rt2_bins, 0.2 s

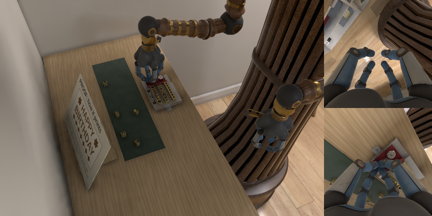R 462 -265 861, 1 0 -100, 3 100 0, 6, tips 0 -11 177, 14 -1 178, 1 14 178, -15 2 179. L 176 240 835, 0 0 -100, -1 -100 0, 34, tips 0 27 179, 27 0 179, 0 -27 178, -27 0 179. Base. Camera 826 638 1844, -27 -57 -78, -91 42 0

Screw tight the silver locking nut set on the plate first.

0 128 128 129 127 129 55 255 128 130 127 126 128 126 128 126 126 130 128 126 128 128 128 128 128 128 210 128 128 128 128 128 128 128 128 128 128 128 128 128 128 128
